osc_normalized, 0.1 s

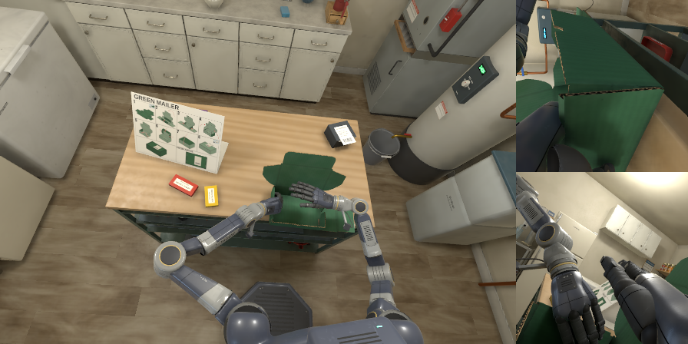R 519 6 995, 1 73 -69, 19 67 72, 30, tips 56 104 75, 27 143 97, 4 154 102, -17 145 97, -40 123 85. L 557 116 915, 71 -3 -70, 4 100 -1, 3, tips 14 -39 122, 22 -57 124, 3 -57 124, -12 -57 121, -27 -58 109. Base. Camera 159 254 1972, 45 -6 -89, 5 -99 9

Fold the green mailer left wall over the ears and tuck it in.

[0.000, 0.000, 0.000, 0.000, 0.000, 0.000, 0.38, 0.000, 0.000, 0.000, 0.000, 0.000, 0.000, 0.000, 0.000, 0.000, 0.000, 0.000, 0.000, 0.000, 0.000, 0.000, 0.000, 0.000, 0.000, 0.000, 0.000, 0.000, 1.00, 0.000, 0.000, 0.000, 0.000, 0.000, 0.000, 0.000, 0.000, 0.000, 0.000, 0.000, 0.000, 0.000, 0.000, 0.000, 0.000, 0.000, 0.000]
